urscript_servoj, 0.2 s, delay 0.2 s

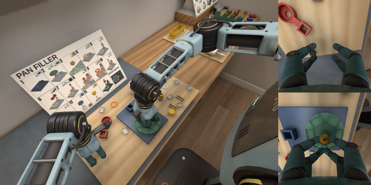R joints 76 7 -96 93 -105 83 87, 374 62 73, 0 0 -100, -100 -2 0, 19, tips 17 -18 130, 19 18 131, -19 4 130, -19 -6 130. L joints 73 66 -89 111 -102 79 -144, 430 280 85, 0 0 -100, -98 19 0, 40, tips 18 28 131, 19 -28 131, -19 -29 131, -19 28 131. Torso joints 718. Base. Camera 204 262 608, 43 -43 -79, -74 -67 -3
servoj([1.3193, 0.1149, -1.6711, 1.6285, -1.8269, 1.4571, 1.5206]) # right
rq_move(211) # right
set_thumb([0.017, -0.018, 0.130]) # right
set_index([0.019, 0.018, 0.131]) # right
set_middle([-0.019, 0.004, 0.130]) # right
set_ring([-0.019, -0.006, 0.130]) # right
servoj([1.2775, 1.1536, -1.5460, 1.9460, -1.7764, 1.3875, -2.5177]) # left
rq_move(163) # left
set_thumb([0.018, 0.028, 0.131]) # left
set_index([0.019, -0.028, 0.131]) # left
set_middle([-0.019, -0.029, 0.131]) # left
set_ring([-0.019, 0.028, 0.131]) # left
set_torso([0.718])
set_base([0.000, 0.000, 0.0000])

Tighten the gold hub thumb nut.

servoj([1.3045, 0.1120, -1.6552, 1.6118, -1.8382, 1.4686, 1.7379]) # right
rq_move(245) # right
set_thumb([0.018, -0.002, 0.124]) # right
set_index([0.019, -0.008, 0.118]) # right
set_middle([-0.019, -0.020, 0.115]) # right
set_ring([-0.019, 0.016, 0.116]) # right
set_base([0.000, 0.000, -0.0001])
